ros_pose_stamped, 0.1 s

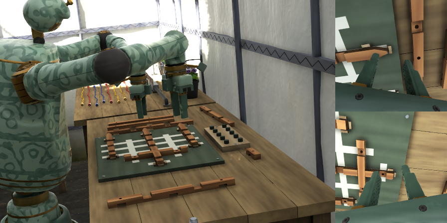R 521 -240 155, 1 0 -100, 33 -94 1, 37. L 440 172 73, 1 0 -100, 37 93 0, 42. Base. Camera 277 -1741 515, 13 97 -23, 98 -16 -10
right_pose: {position: {x: 0.5211, y: -0.2404, z: 0.1551}, orientation: {x: 0.985, y: 0.170, z: 0.003, w: 0.002}}
right_gripper: {position: 0.0368}
left_pose: {position: {x: 0.4396, y: 0.1720, z: 0.0732}, orientation: {x: 0.189, y: 0.982, z: -0.001, w: 0.003}}
left_gripper: {position: 0.0418}
base: {forward: 0.0000, left: 0.0000, turn_left: 0.000}

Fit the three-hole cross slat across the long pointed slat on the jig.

right_pose: {position: {x: 0.5213, y: -0.2404, z: 0.1550}, orientation: {x: 0.985, y: 0.170, z: 0.002, w: 0.003}}
left_pose: {position: {x: 0.4673, y: 0.2012, z: 0.0696}, orientation: {x: 0.083, y: 0.997, z: 0.002, w: 0.003}}
base: {forward: 0.0001, left: 0.0001, turn_left: 0.000}
